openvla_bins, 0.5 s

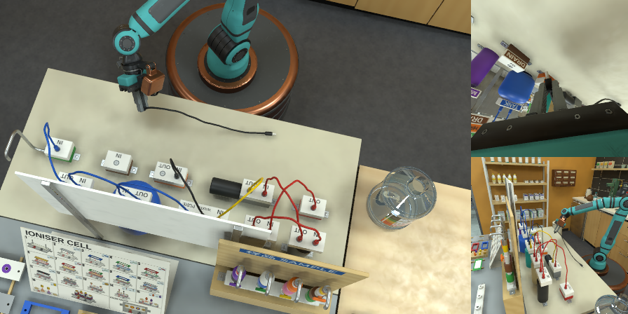R -304 -165 1729, 14 87 47, 60 -45 66, 12. Base. Camera 2494, 5 -33 -94

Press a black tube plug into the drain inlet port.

78 176 91 102 191 109 0 128 128 128
